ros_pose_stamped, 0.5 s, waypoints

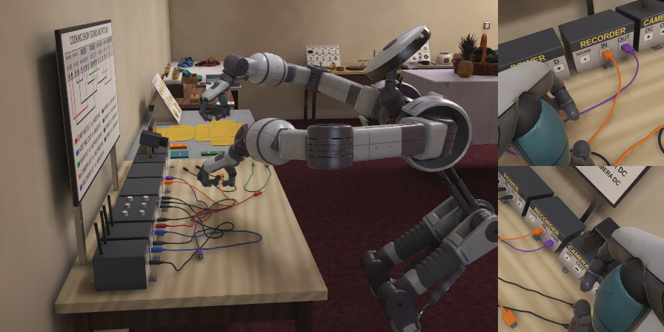R 780 -384 227, 0 -1 -100, 93 37 0, 4, tips 24 41 134, 26 76 136, 8 54 93. L 777 -28 63, -2 -34 -94, -100 5 0, 18, tips 24 -31 133, 25 -86 136, 9 -54 93. Base. Camera 814 1747 702, -8 -95 -30, -100 9 0
right_pose: {position: {x: 0.7798, y: -0.3838, z: 0.2273}, orientation: {x: 0.561, y: 0.828, z: -0.004, w: 0.004}}
right_gripper: {position: 0.0041}
right_thumb: {thumb_x: 0.0242, thumb_y: 0.0407, thumb_z: 0.1336}
right_index: {index_x: 0.0263, index_y: 0.0763, index_z: 0.1358}
right_middle: {middle_x: 0.0085, middle_y: 0.0541, middle_z: 0.0926}
left_pose: {position: {x: 0.7770, y: -0.0280, z: 0.0632}, orientation: {x: 0.678, y: -0.715, z: 0.118, w: 0.125}}
left_gripper: {position: 0.0184}
left_thumb: {thumb_x: 0.0241, thumb_y: -0.0312, thumb_z: 0.1332}
left_index: {index_x: 0.0251, index_y: -0.0859, index_z: 0.1356}
left_middle: {middle_x: 0.0088, middle_y: -0.0541, middle_z: 0.0928}
base: {forward: 0.0000, left: 0.0000, turn_left: 0.000}

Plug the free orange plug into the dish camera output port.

right_pose: {position: {x: 0.7800, y: -0.3841, z: 0.2270}, orientation: {x: 0.561, y: 0.828, z: -0.004, w: 0.003}}
right_gripper: {position: 0.0043}
right_thumb: {thumb_x: 0.0242, thumb_y: 0.0408, thumb_z: 0.1336}
right_index: {index_x: 0.0264, index_y: 0.0767, index_z: 0.1360}
right_middle: {middle_x: 0.0085, middle_y: 0.0537, middle_z: 0.0920}
left_pose: {position: {x: 0.7773, y: -0.0282, z: 0.0630}, orientation: {x: 0.678, y: -0.715, z: 0.118, w: 0.125}}
left_gripper: {position: 0.0186}
left_thumb: {thumb_x: 0.0241, thumb_y: -0.0311, thumb_z: 0.1332}
left_index: {index_x: 0.0250, index_y: -0.0860, index_z: 0.1356}
left_middle: {middle_x: 0.0088, middle_y: -0.0541, middle_z: 0.0929}
base: {forward: -0.0085, left: -0.0846, turn_left: -0.001}
